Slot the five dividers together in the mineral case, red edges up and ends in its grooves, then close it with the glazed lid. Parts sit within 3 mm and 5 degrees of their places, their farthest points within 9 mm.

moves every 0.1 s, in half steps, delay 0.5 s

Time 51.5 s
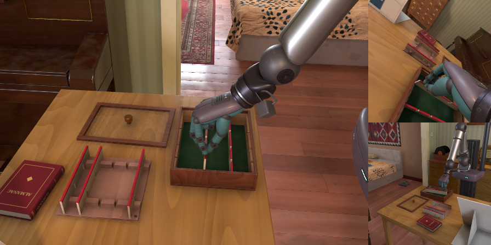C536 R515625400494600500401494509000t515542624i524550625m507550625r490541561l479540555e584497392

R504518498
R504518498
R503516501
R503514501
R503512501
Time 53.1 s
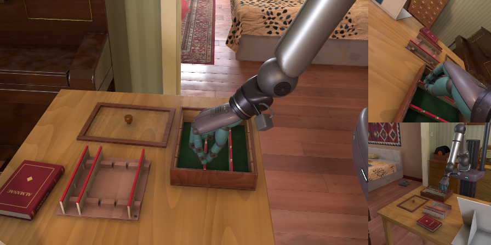C536 R514631399494600500401494509000t515541624i524550625m506550625r490541561l479540555e577500392

R510498598
R510502587
R508504568
R505506541
R503510523
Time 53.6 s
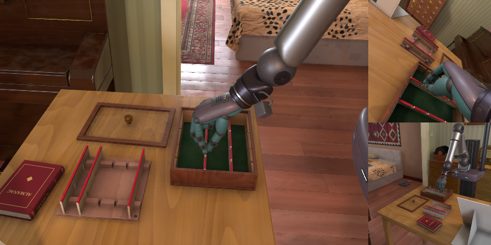C536 R515629407494600500401494509000t515542624i524550625m507550625r490541561l479540555e580499397

R501512508
R502512504
R502512499
R504516500
R504520500
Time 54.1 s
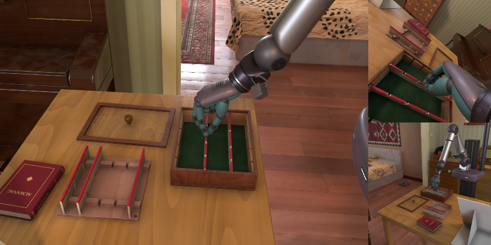C536 R517630422494600500401494509000t515542624i524550625m507550625r490541561l479540555e583500410

R504520500t501509496i498496498m499497499
R504520498t501515494i498493497m499494498r500501498l500500499
R504518498t502515494i498493497r500501497l500501498
R506516499
R506514499r500501497l500501498
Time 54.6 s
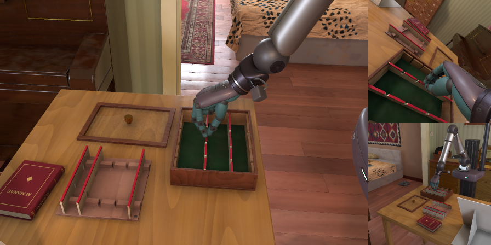C536 R516632423493600500401493509000t515541624i524550625m506549624r490541561l479540555e581502411

Rl500501498
hold
hold
R506500499t501512495i498495498m500497499
R502488499t501503498i500501499m500503500r500500503l500499501
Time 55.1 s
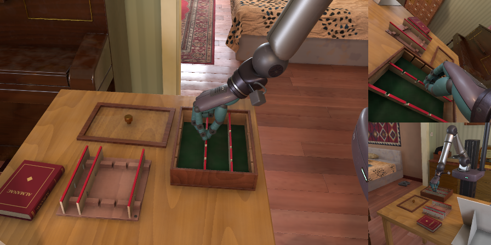C536 R516634423493600501401493509000t515543624i524549625m506548623r490542558l478541553e579503411

R488476488t500493501i500509501m501510502r500499504l501499504
R467464471t500490501i501510501m501512501r500498506l501498505
R437464447r500499504
R413472427i499504500
R399484414r500500502l500500502
R394492407499498498500t500499500
